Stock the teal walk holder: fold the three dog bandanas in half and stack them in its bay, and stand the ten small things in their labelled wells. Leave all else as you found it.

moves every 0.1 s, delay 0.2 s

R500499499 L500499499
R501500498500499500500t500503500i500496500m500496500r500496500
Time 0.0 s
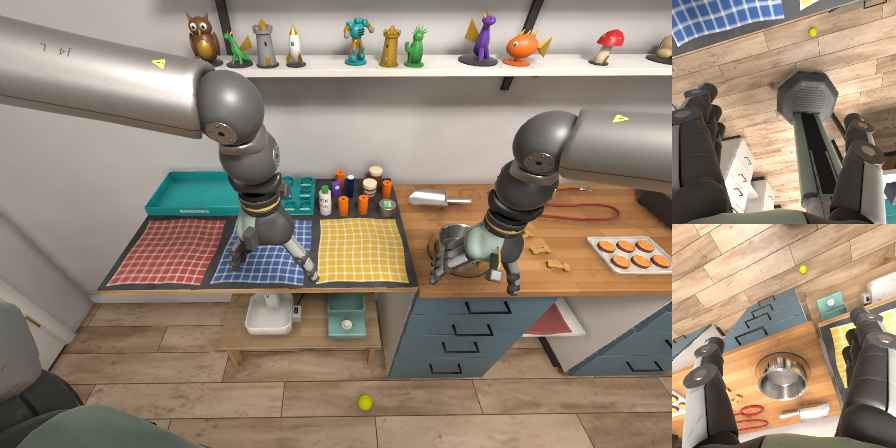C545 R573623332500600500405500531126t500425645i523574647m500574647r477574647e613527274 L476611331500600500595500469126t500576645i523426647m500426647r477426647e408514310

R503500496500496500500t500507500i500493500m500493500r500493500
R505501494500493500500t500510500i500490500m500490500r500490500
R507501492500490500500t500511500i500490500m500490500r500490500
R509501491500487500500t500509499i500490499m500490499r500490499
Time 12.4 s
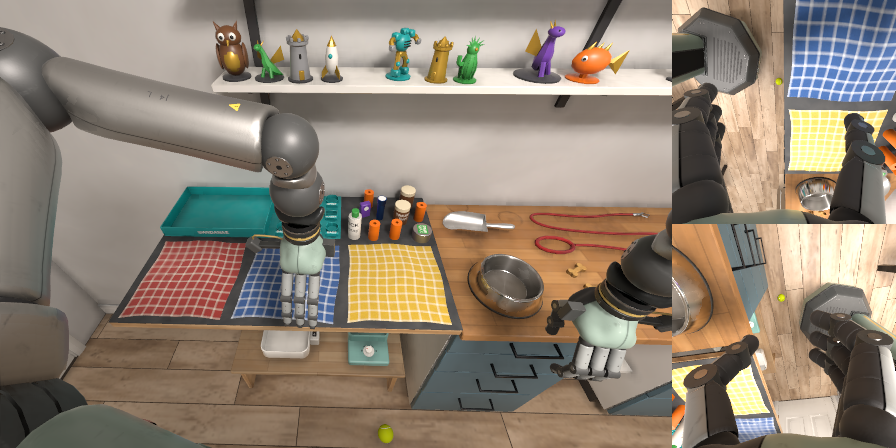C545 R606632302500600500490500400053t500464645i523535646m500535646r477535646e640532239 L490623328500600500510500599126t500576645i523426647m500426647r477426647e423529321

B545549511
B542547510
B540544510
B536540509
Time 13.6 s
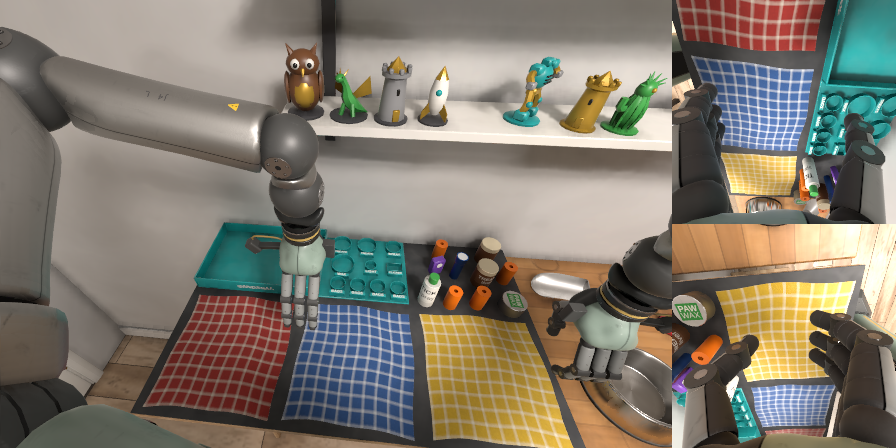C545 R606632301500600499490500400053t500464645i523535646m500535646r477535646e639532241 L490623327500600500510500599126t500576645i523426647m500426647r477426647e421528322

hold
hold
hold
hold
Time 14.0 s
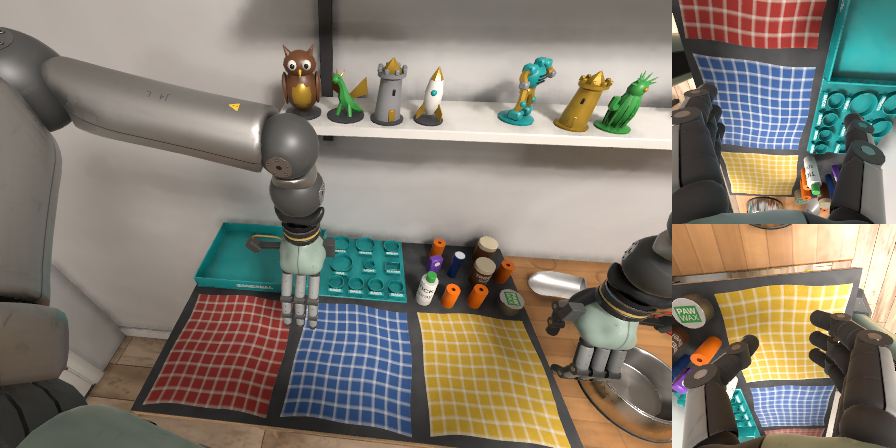C545 R606632302500600500490500400053t500464645i523535646m500535646r477535646e638532242 L490623328500600500510500599126t500576645i523426647m500426647r477426647e421528324

hold
hold
R500500499 L505501497t500499500i500501500m500501500r500501500
R499502499 L510504496t500496500i500504500m500504500r500504500e515494503
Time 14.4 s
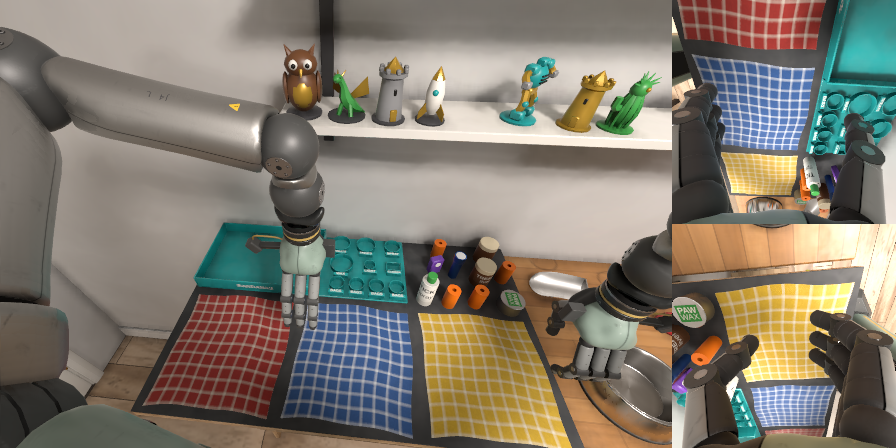C545 R606632301500600500490500400053t500464645i523535646m500535646r477535646e639532242 L490623328500600500510500599126t500576645i523426647m500426647r477426647e421528324

R499504499 L517507494t500492500i500508500m500508500r500508500e524491504
R500505499 L524508491t500490500i500510500m500510500r500510500e529496506
R501506499 L529510489t500489500i500510500m500510500r500510500e534503508
R500507499 L532512488t500491500i500510500m500510500r500510500e537506509
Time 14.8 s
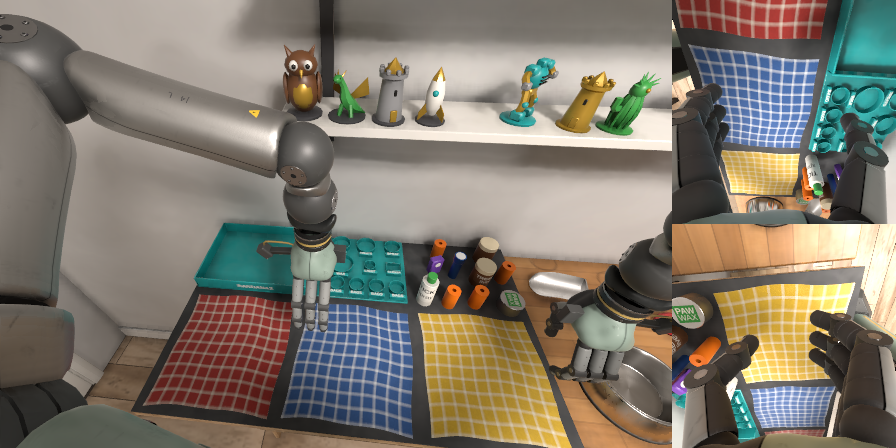C545 R606634301500600500490500400053t500464645i523535646m500535646r477535646e639532242 L496625326499600500510500599120t500570645i523432647m500432647r477432647e427526325

R499507499 L533512488t500493500i500511500m500511500r500511500e538507508
R499508499 L534512488t500494500i500511500m500511500r500511500e539508506
R500507499 L534512488t500494500i500511500m500511500r500511500e538509504
R500507499 L533512488t500493500i500511500m500511500r500511500e537510502
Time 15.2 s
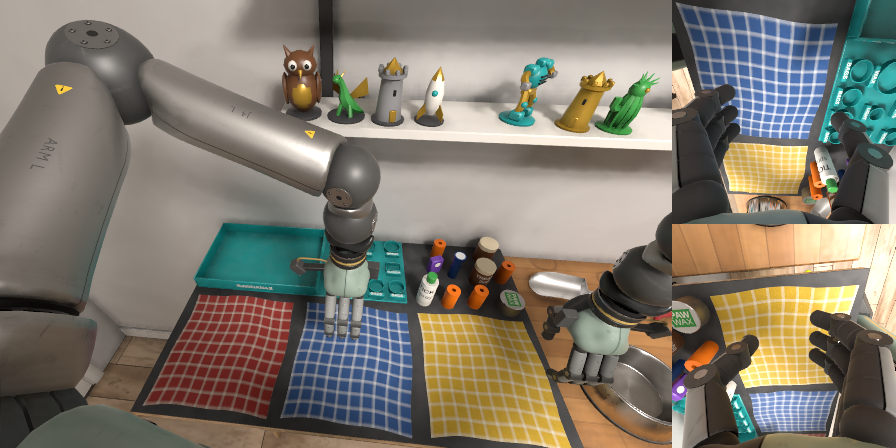C545 R606637301500600500490500400053t500464645i523535646m500535646r477535646e639534243 L510631322499600500510500599097t500560646i523445647m500445647r477445647e442528328

R499507499 L533512488t500492499i500511500m500511500r500511500e538511500
R499507499e501509502 L533512488t500491499i500511500m500511500r500511500e537511499
R499507499e502512502 L533512488t500491500i500505500m500505500r500505500e536511497
R499507498e502511502 L533512488t500490500i500505500m500505500r500505500
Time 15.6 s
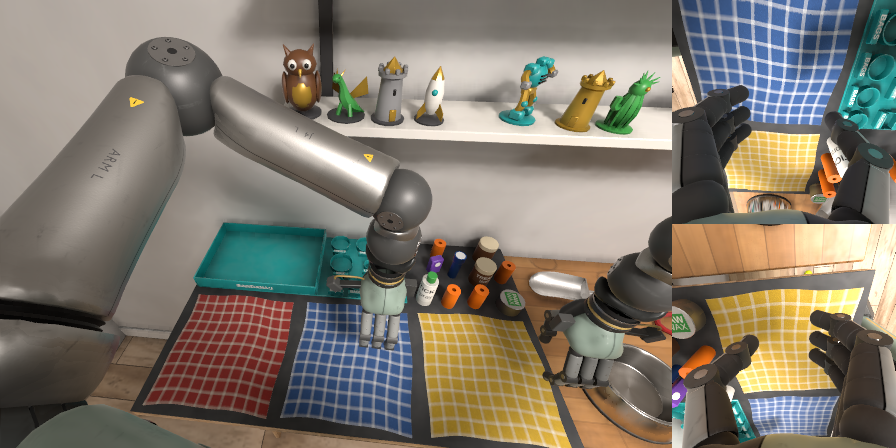C545 R606641301500600500490500400053t500464645i523535646m500535646r477535646e639535244 L526636317499600500510500599077t500553645i523458647m500458647r477458647e459532329

R499507499 L533512488t500490500
R499507499 L533512488t500490500
R499507499 L533512488501500499500t500494499i500506499m500506499r500506499
R499506499 L532512489t500500499i500501500m500501500r500501500
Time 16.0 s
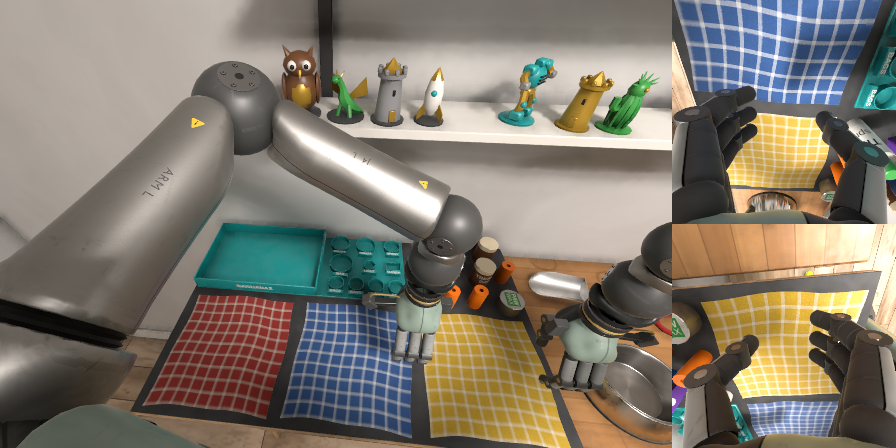C545 R606645301500600500490500400053t500464645i523535646m500535646r477535646e639540244 L541642312499600500510500599061t500542645i523463647m500463647r477463647e475537327

R498506499 L530511490t500498500
R498505499 L525509491
R499504499 L518506493
R499502499 L512504494
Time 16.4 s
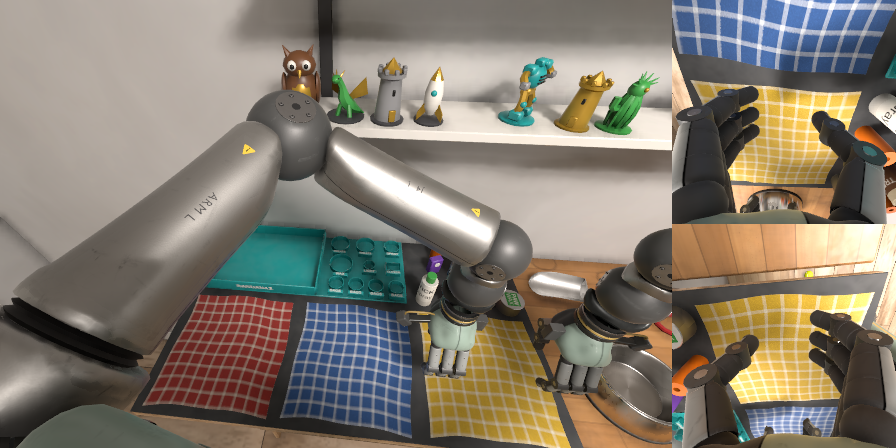C545 R606648301500600500490500400053t500464645i523535646m500535646r477535646e639541245 L555647307499600500510500599056t500539645i523465647m500465647r477465647e489542322

L506502497
R498499500
hold
hold
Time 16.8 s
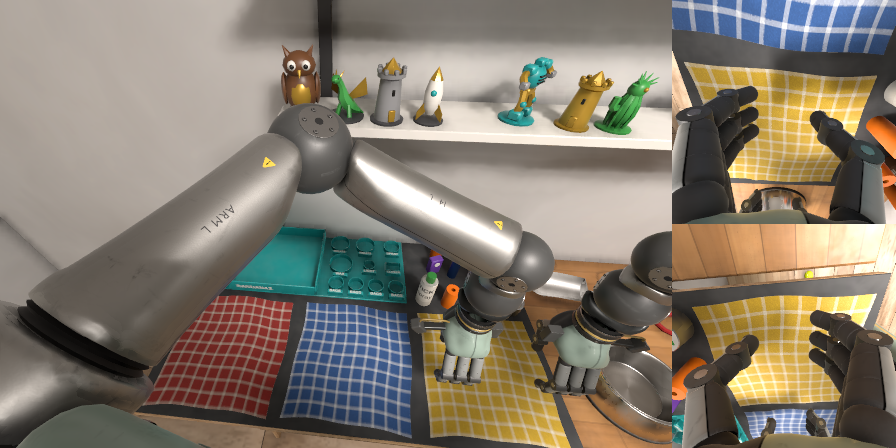C545 R606649301500600500490500400053t500464645i523535646m500535646r477535646e639542246 L560649306499600500510500599054t500537645i523465647m500465647r477465647e495545319

hold
hold
hold
R499499499 L498499500
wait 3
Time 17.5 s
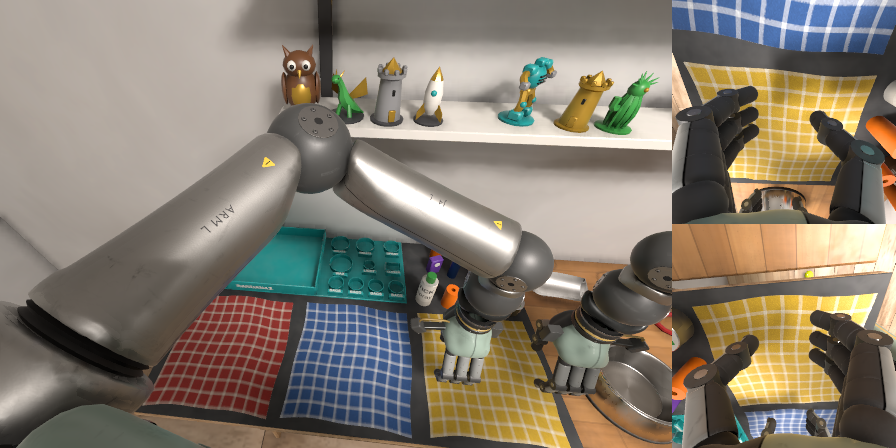C545 R606649301500600500490500400053t500464645i523535646m500535646r477535646e639542246 L560649306500600500510500599054t500537645i523465647m500465647r477465647e495545319

R499502499 L498502499
R499507499e502510500 L498507498
R498514499501501500500e502517502 L499514497e504509498
R498519498e501516504 L499519496e504510498
R499516499 L498516497
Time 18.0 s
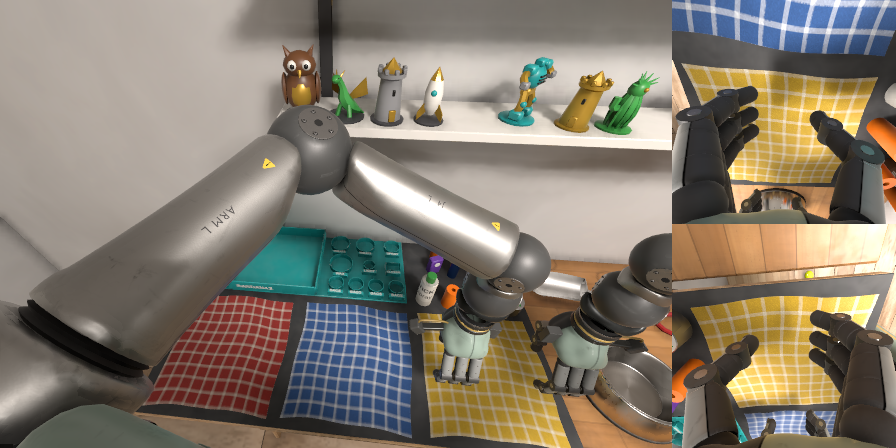C545 R606651301500600500490500400053t500464645i523535646m500535646r477535646e640544246 L560651306500600500510500599054t500537645i523465647m500465647r477465647e495546320

R498510499 L498510498500500499500
R498503499 L498504499
hold
hold
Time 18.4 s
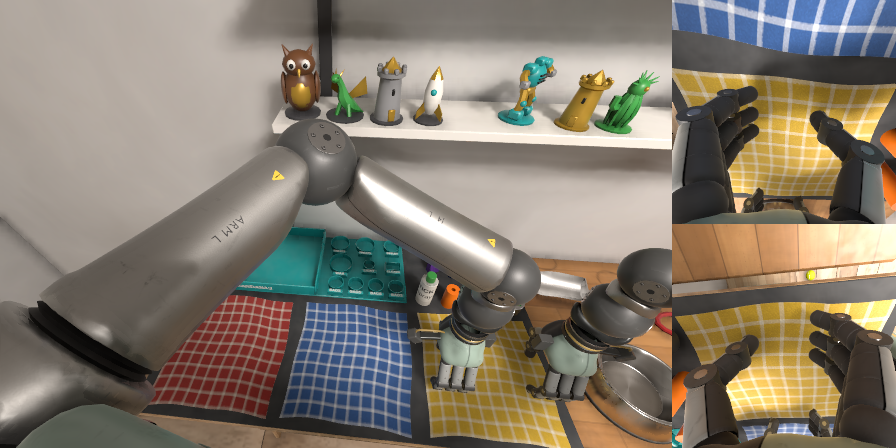C545 R606657301500600500489500401053t500464645i523535646m500535646r477535646e639549247 L559657305500600500510500599054t500537645i523465647m500465647r477465647e496549319

hold
hold
R499500500 L499500499
R499502500 L499501499
R498502499 L499502499
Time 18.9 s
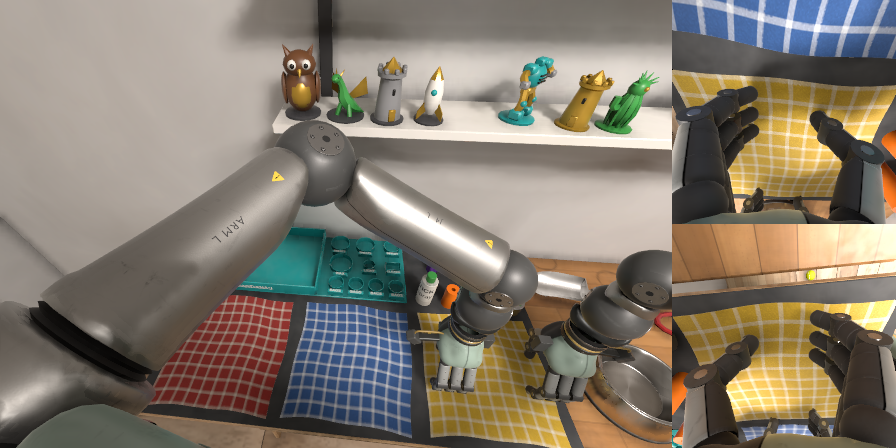C545 R606658301500600501489501401053t500464645i523535646m500535646r477535646e640549247 L559658305500600500510500599054t500537645i523465647m500465647r477465647e496550319

R499501499 L499502499
R499501499 L498502499
R499502499 L498502499
R498502500 L499502500
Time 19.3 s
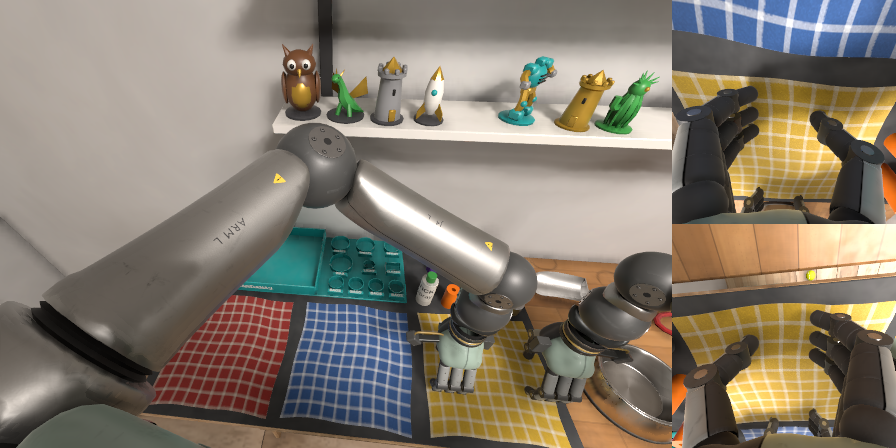C545 R606659301500600500489500401053t500464645i523535646m500535646r477535646e640549247 L560659305500600500510500599054t500537645i523465647m500465647r477465647e497550319

R498502500 L499502500
R499501499 L499502499
R499501499 L499502499
R499502499
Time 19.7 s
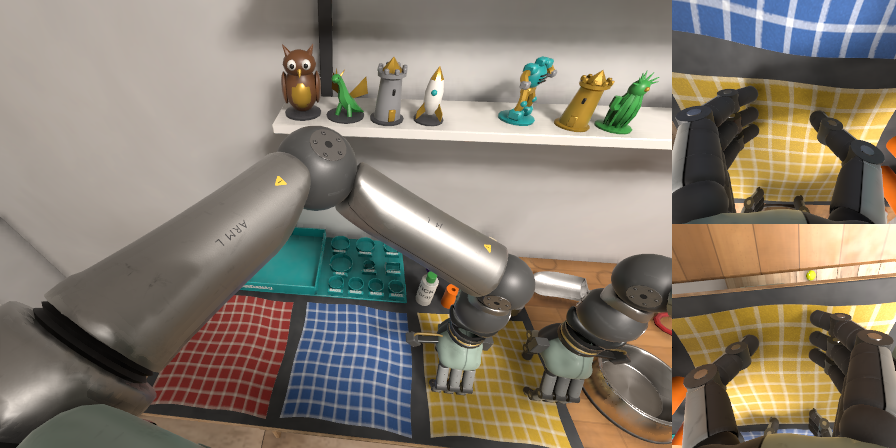C545 R606660301500600501489500401053t500464645i523535646m500535646r477535646e640550247 L559660305500600500510500599054t500537645i523465647m500465647r477465647e497551319

R499502499 L498502500
R499502499
R499502500
hold
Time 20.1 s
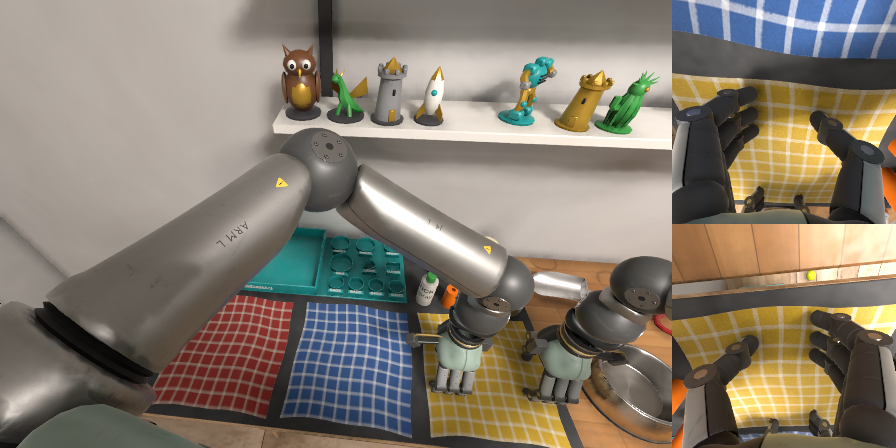C545 R606661301500600501489501401053t500464645i523535646m500535646r477535646e640551248 L560661305500600500510500599054t500537645i523465647m500465647r477465647e497552319

Ri500501501 Li500499500
hold
Lm500499500
Rt500501501i500499501m500499501r500499501 L499502500500500500500t500498500i500501500m500502500r500502500
R499502499500500500500t500505500i500495500m500495500r500495500 Lt500495500i500505500m500505500r500505500
R499501499499500500500 L498502500499500500500
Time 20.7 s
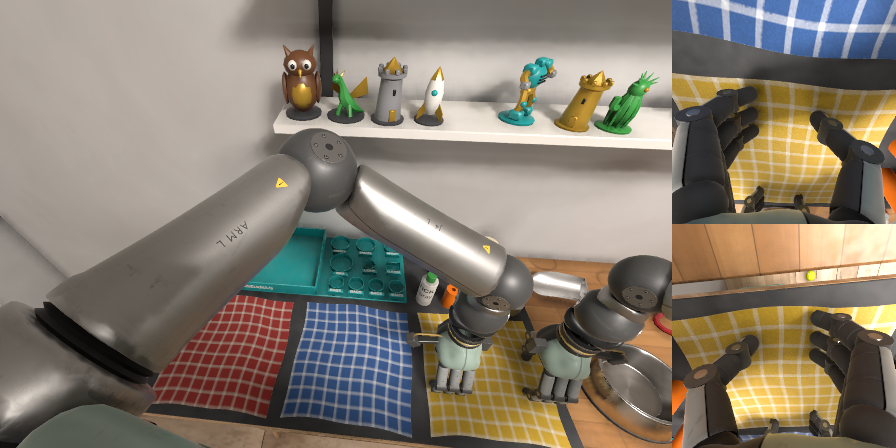C545 R606661301500600500489500401053t500464645i523535646m500535646r477535646e640551248 L560661305501600500510500599054t500537645i523465646m500465647r477465647e497552319

Rt500505500i500495500m500495500r500495500 Lt500495500m500505500r500505500
Rt500505500i500495500m500495500r500495500 Lt500495500i500505500m500505500r500505500
R499502498t500505500i500495500m500495500r500495500 Lt500495500i500505500m500505500r500505500
Rt500505500m500495500r500495500 L498501498t500495500m500505500r500506500
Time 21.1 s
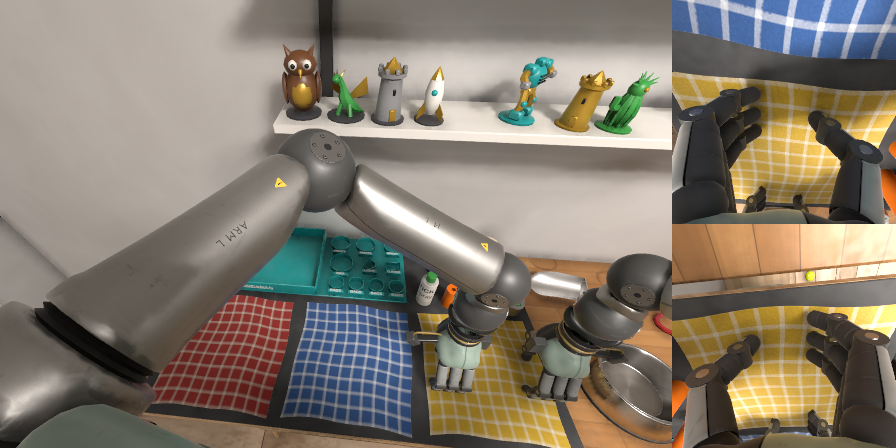C545 R606661301500600500489500401047t500466645i523531646m500531646r477531646e639551249 L560661305501600498510501599049t500535645i523468646m500468647r477469647e497552320

Rt500501500i500495500m500495500r500495500 Lt500494500i500505500m500505500r500505500
Rm500495500r500495500 L499502499t500494500i500505500m500505500r500506500
Ri500495500m500495500r500495500 Li500505500m500505500r500506500
R499501498t500501500i500495500m500495500r500495500 Lt500494500i500505500m500506500r500506500
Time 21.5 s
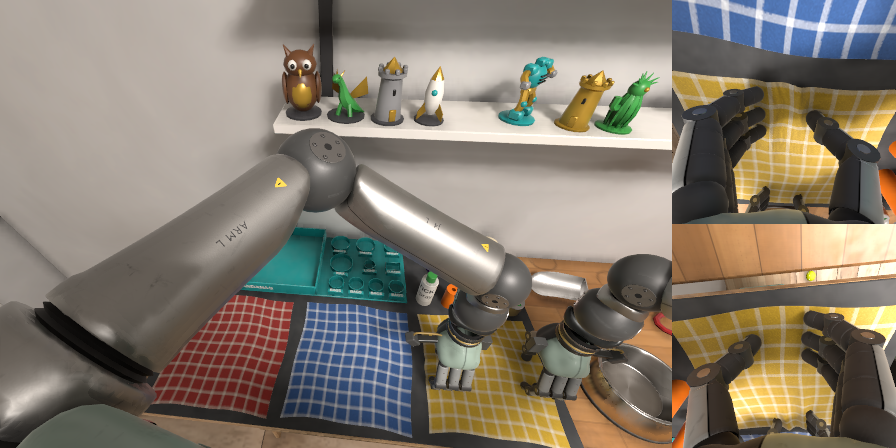C545 R606661302500600500489500401041t500466645i523528646m500526647r477525647e639551249 L560661305500600499510501599042t500533645i523471647m500473647r477474647e497552320

R499502498t500501500i500495500m500495500r500495500 Lt500494500i500505500m500506500r500506500
Ri500495500m500495500r500495500 Li500506500m500506500r500506500
Rt500501500i500494500m500495500r500495500 Lt500493499i500505500m500506500r500507499
R499501499m500495500r500495500 Lt500493499i500506500m500506500r500507499
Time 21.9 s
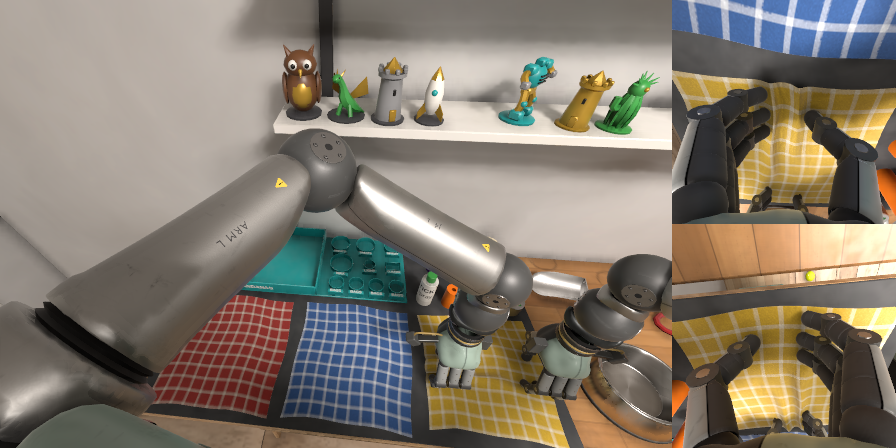C545 R606661301500600500489500401037t500465645i523526647m500520647r477520647e639551249 L560661305500600499510501600034t500531646i523475647m500479647r477479647e497552320

Rt500501500i500499500m500495500r500495500 L498502499t500493499i500506499m500506499r500507499
R499502500m500495500r500495500 Lt500494500i500506500m500506500r500506500
Rm500495500r500495500 Lt500494500i500506500m500506500r500505500
Rm500495500r500495500 L498502500t500494500i500505500m500505500r500505500
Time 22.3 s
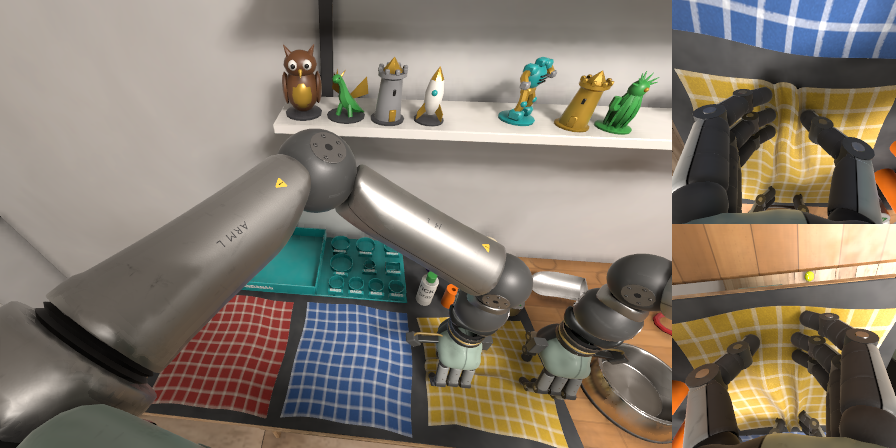C545 R606661301500600499489499401032t500465645i523525647m500514647r477514647e639551249 L560661305500600499510501599024t500526645i523480647m500485647r477485647e497552320

R499501499m500495500r500495500 Lt500494500i500505500m500506500r500505500
Rm500495500r500495500 Lt500493500i500505500m500506500r500505500
Rm500495500r500495500 Lt500493499i500505500m500506500r500505500
R499502499m500495500r500495500 Lt500493499i500505500m500506500r500506500
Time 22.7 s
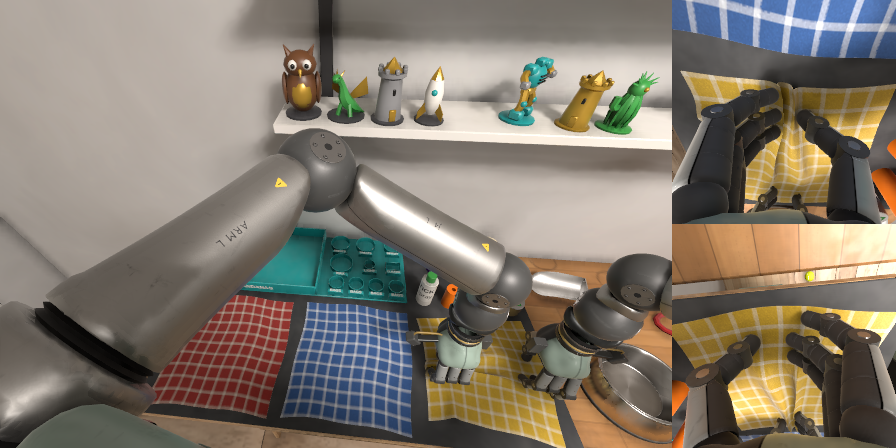C545 R606661301500600499489499401026t500465645i523526647m500509647r477509647e639551249 L560661305501600499510501600014t500522646i523486647m500491647r477491647e497552320

Rm500495500r500494500 Lt500492499i500505500m500506500r500506500
R499501499t500507499i500496499m500497499r500497499 Li500505500m500505499
Rt500521495i500489497m500491495r500491495 Lt500493499i500505500
Rt500532488i500483494m500485491r500485491 Lt500493500i500505500
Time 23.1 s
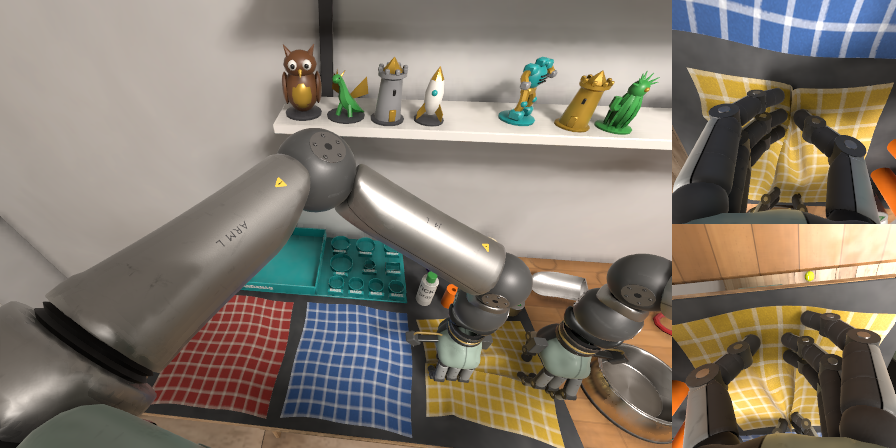C545 R606661301500600499489499401021t500465645i523525647m500504647r477504647e639551249 L560661305501600499510501599004t500518646i523492647m500497647r477497647e497552320

Rt500533486i500482494m500484491r500484491 Lt500493499i500506499
Rt500524489i500486495m500487494r500487494 Lt500493499i500504500
Rt500517492i500491498r500493498 Lt500490496i500504498m500507497r500506497
Rt500516493r500497500 Lt500478489i500509495m500514494r500512494
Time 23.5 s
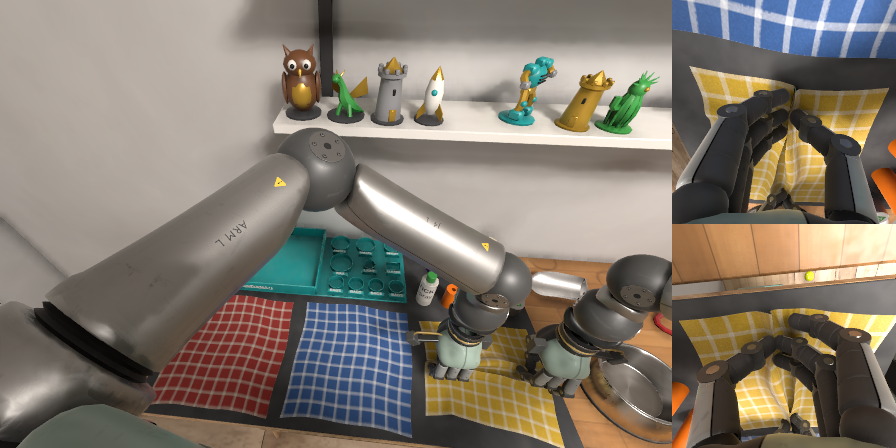C545 R606661301500600499489499401000t500486639i523510642m500497643r477491640e639551249 L560660305501600499510501599000t500515646i523497647m500497648r477498647e497552320

Rt500516493i500496500 Lt500468480i500515491m500520489r500517490
Lt500466479i500514492m500521489r500516491
Rt500516492i500497500m500483491 Li500509495r500512493
Rt500517491 Lt500470481i500503498
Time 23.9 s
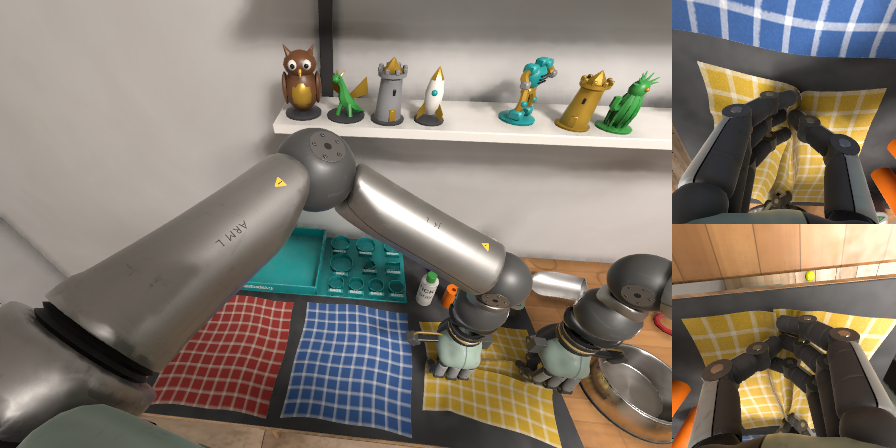C545 R606661301500600499489499401000t500490639i523502640m500500646r477485639e639551249 L560660305501600499510501599000t500512645i523506643m500496648r477505644e497552319

hold
Ri500499500 Li500500501
R500500498i500499500 L497502498
R500498498 L497500498
R500496498 L497498498
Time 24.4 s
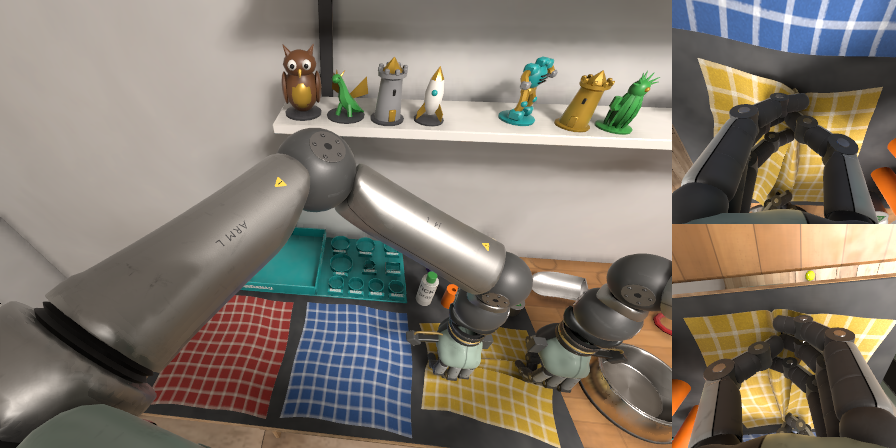C545 R606661301500600500489500401000t500491639i523499640m500501646r477485639e639551248 L560660305501600499510501599000t500510644i523514638m500495648r477507643e497552319

R499494498i500499500 L496495498
R498491499t500515492 L497491499t500475483i500500499r500503498
R499489499 L498489499t500475483r500501500
R499487499 L499488499
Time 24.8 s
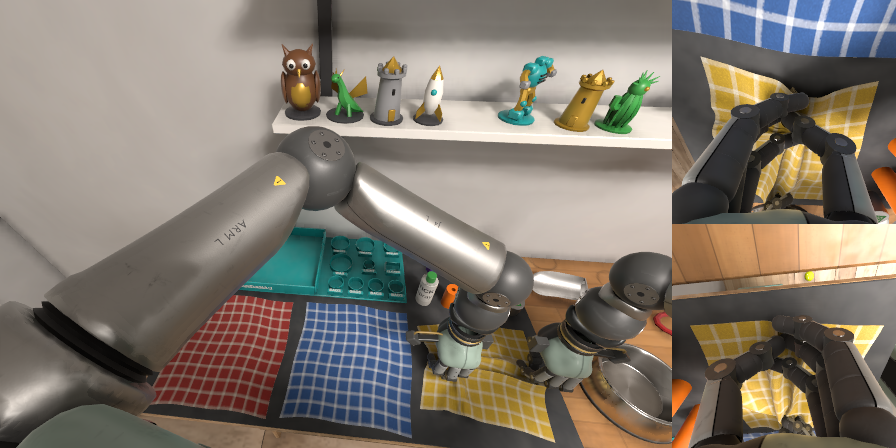C545 R606660301500600499489499401000t500493639i523498640m500502647r477485638e639550248 L559659305500600498510502599000t500507643i523514639m500493649r477515638e496551319

R499487500t500514492i500499500 L499488499
R499487499 L499487500
R499487499 L499487500
R498488500m500480489 L499488500
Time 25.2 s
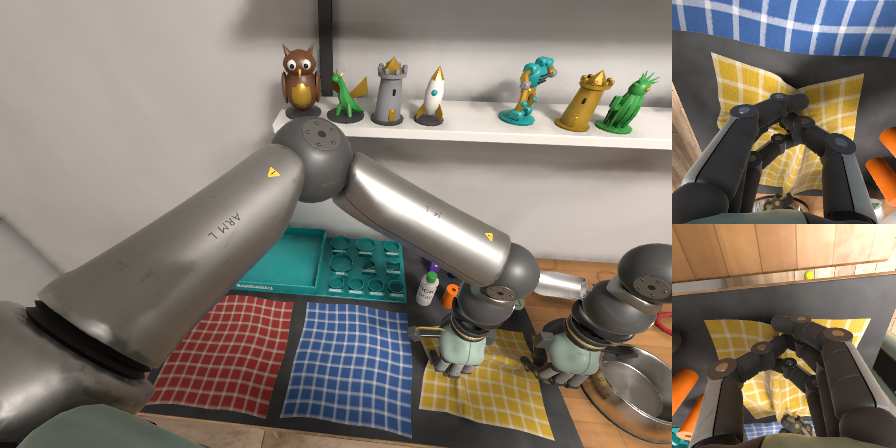C545 R606655301500600499489499401000t500494639i523497640m500503647r477484638e640548247 L559655305500600498510502599000t500507643i523514638m500493649r477515639e495548320

R499490500 L498490499
R499494499 L498494499
hold
hold
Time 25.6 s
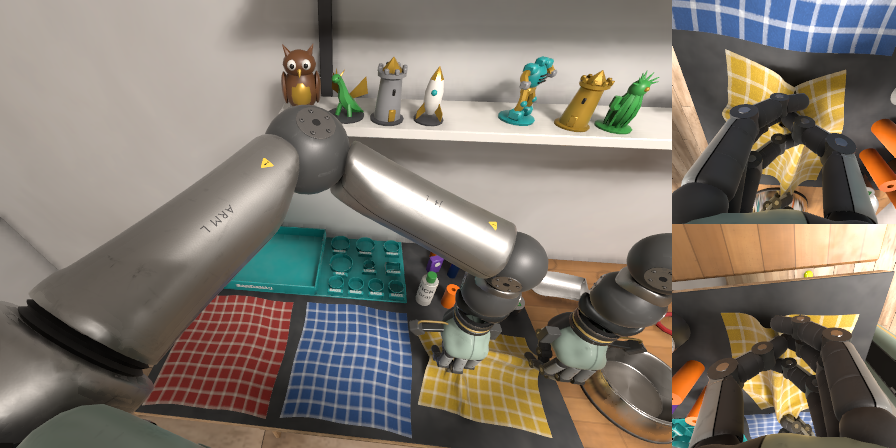C545 R606650301500600499489499401000t500495638i523497640m500503647r477484638e640546245 L559650305500600498510502599000t500507643i523514638m500493649r477515639e494545320

R499499500
hold
hold
R498499500
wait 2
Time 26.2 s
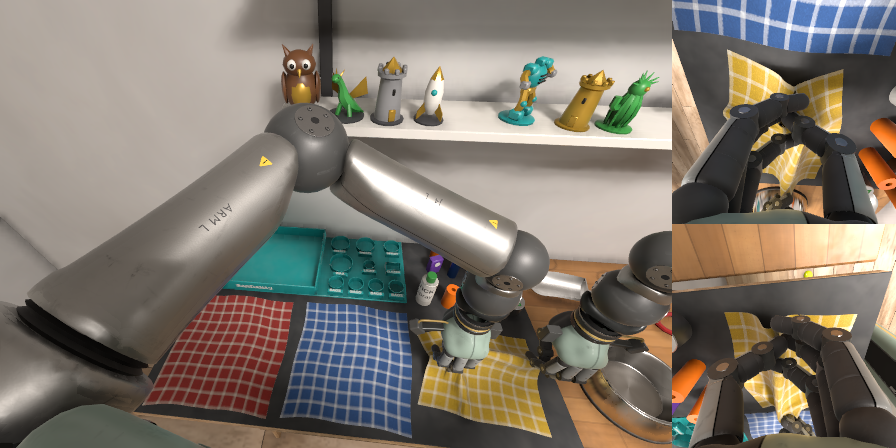C545 R606650301500600499489499401000t500495638i523497640m500503647r477484638e640546245 L559649305500600498510502599000t500507643i523514638m500493649r477515639e494545320

R499496499 L499497499
R499493500501500500500 L499493500501500500500
R499489500502500500500 L499489500502500500500
R499486499503500499500 L499486500503500500500
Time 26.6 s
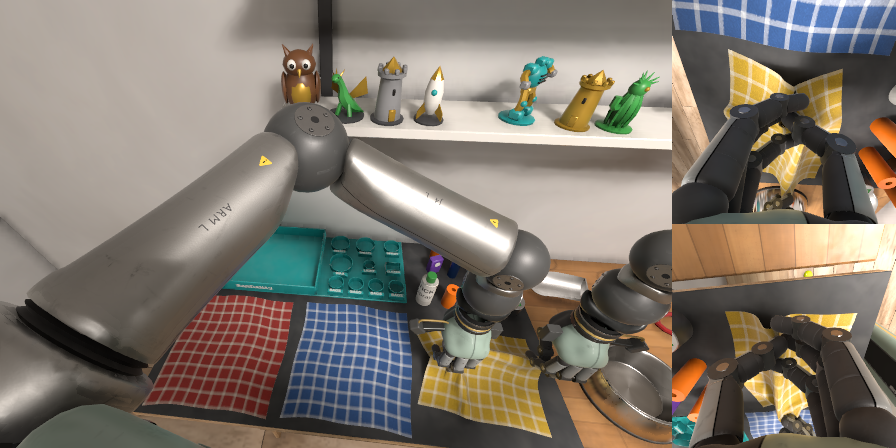C545 R606649301500600499489499401000t500495638i523497640m500503647r477484638e640545245 L560649305500600498510502599000t500507643i523514638m500493649r477515639e494545320

R499483499503500499500 L498484500504500500500
R499481500504500499500 L498482500504500500500
R498481500504500500500e502490490 L499481500504500500500
R499481501504500500500e502491490 L499480500504500499500
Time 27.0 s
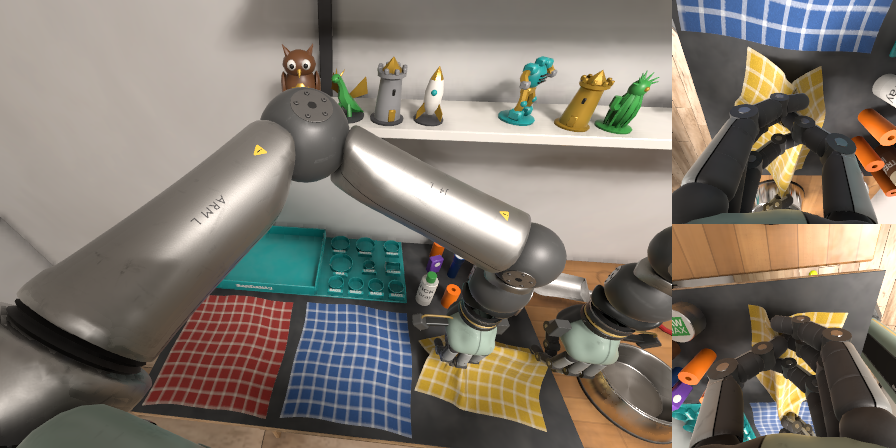C545 R606643302501600504489504401000t500495638i523497640m500503647r477484638e641543242 L559642305500600503510497599000t500507643i523514638m500493649r477515639e494541319

R499481500503500499500 L498481500504500499500
R499481500503500499500 L498481501504500500500
R499481500504500500500 L499481500504500500500e502484493
R499481500504499500500 L499481500504500500500e502479491
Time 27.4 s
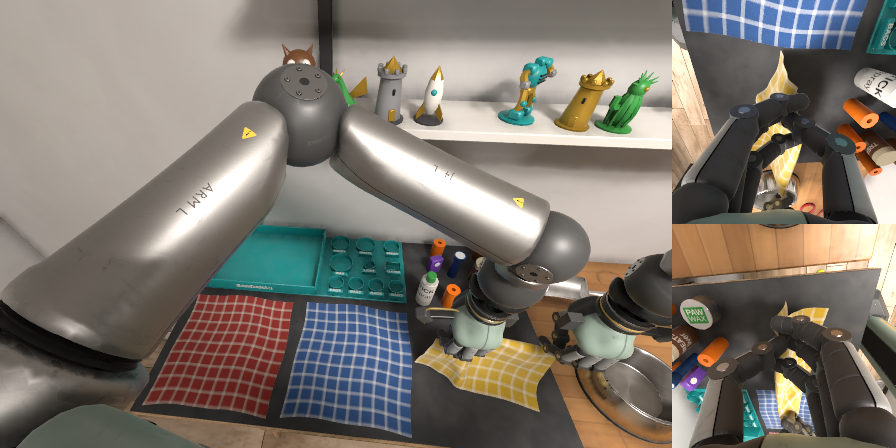C545 R606634302501600509489510401000t500495638i523497640m500503647r477484638e642540237 L559634306501600509510490599000t500507643i523514638m500493649r477515639e494535318

R499482500503499499500 L499483500504500500500e502479490
R499485500503500499500 L498485500503500500500e501483492
R499489500 L498489500502500500500e501489494
R499492500502500500500 L499493500
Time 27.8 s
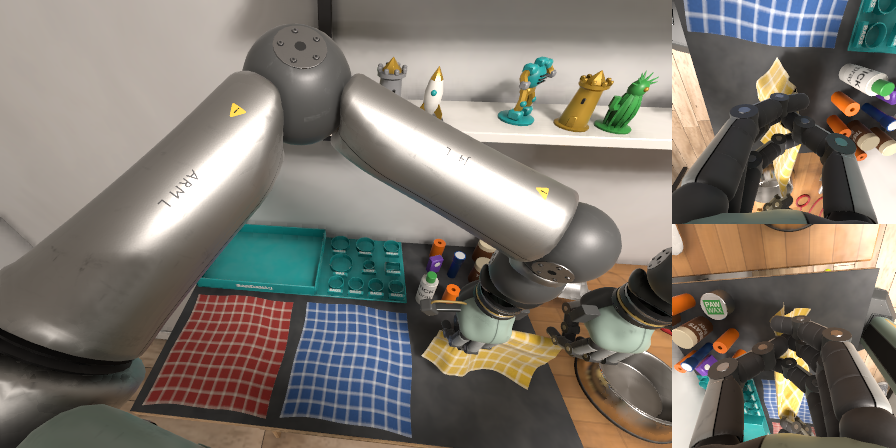C545 R606627303502599515490515402000t500496638i523497640m500503648r477484638e643538233 L559627306501599515510485598000t500506643i523514638m500493649r477515639e494526315

Rt500490507i500508506m500497499r500516508 L499496500
R499498500t500492507i500507506m500501499r500520508
Ri500506505
Rt500498503r500509503
